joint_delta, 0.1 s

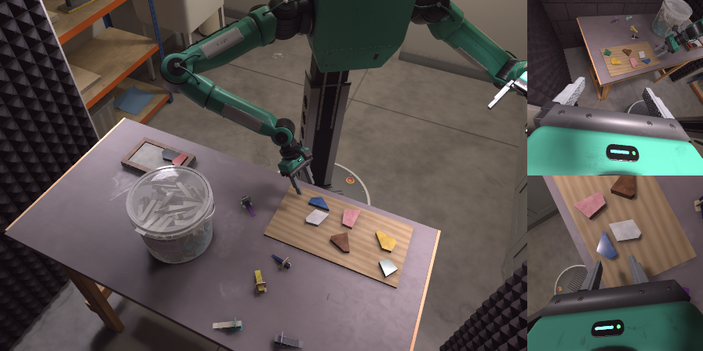R joints 71 66 -104 125 -134 44 37, 484 -236 90, 38 32 -87, 63 -78 -1, 49. L joints 33 51 -1 112 -84 89 -24, 556 317 386, 34 -70 -63, -88 -47 5, 110. Torso joints 812. Base. Camera 1322 -503 1149, -65 10 -76, 15 99 0

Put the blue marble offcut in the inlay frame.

R531451479464577473383500 L500500500500501500501500 B500500500
